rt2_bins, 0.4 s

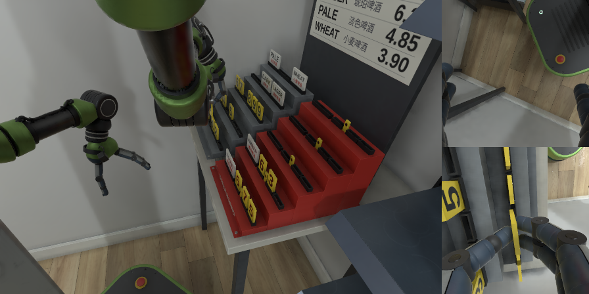R 569 71 115, -9 -1 -100, -75 66 7, 0, tips 0 -9 145, 12 7 146, -12 8 146. L 241 165 -28, 14 -44 -89, -83 43 -35, 126, tips 0 75 145, 12 -74 147, -12 -74 147. Base. Camera -70 -391 549, 65 43 -62, 55 -83 1

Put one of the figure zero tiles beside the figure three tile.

0 100 85 178 123 123 129 255 128 128 128 128 128 128 128 128 128 128 128 128 128 128 128 0 128 128 128 128 128 128 128 128 128 128 128 128
